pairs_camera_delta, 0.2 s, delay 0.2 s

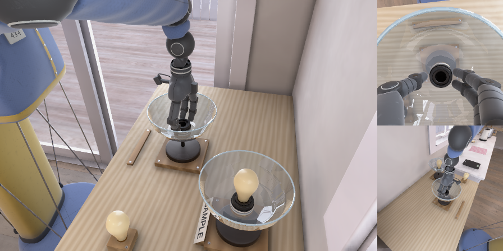R -21 -12 915, 0 78 63, 38 -58 72, 57, tips 0 -40 177, 15 38 178, -15 39 178. Base. Camera 713, -1 -78 -63

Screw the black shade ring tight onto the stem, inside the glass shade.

position x=+2 y=+0 z=+1 rotation rx=-0.3 ry=-34.8 rz=-27.9 grip=+1 thumb thumb_x=+0 thumb_y=-1 thumb_z=+0 index index_x=+0 index_y=+0 index_z=+0 middle middle_x=+0 middle_y=+1 middle_z=+0 | base forward=+0 left=+0 turn_left=+0.0
